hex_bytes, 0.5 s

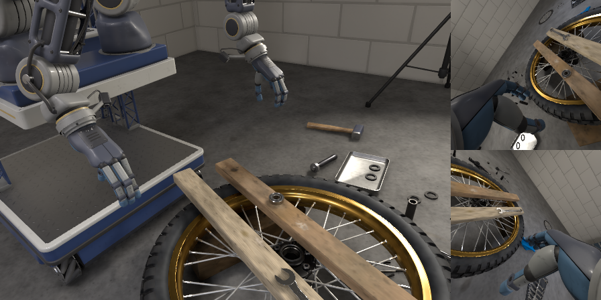R -222 346 488, 0 100 0, 77 0 -64, 81, tips 13 -10 103, 18 89 104, 3 90 105, -11 90 102. L 96 354 867, 0 100 0, -71 0 70, 52, tips 13 -8 105, 20 -71 105, 5 -74 105, -9 -34 55. Camera 775, -4 50 86, 100 7 0

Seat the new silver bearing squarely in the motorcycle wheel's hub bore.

7FE7FF800800800801000800800800800800800800800800800800800B5F4AAB3D80A8029564E98008377FF8007E18008007EB800800800800
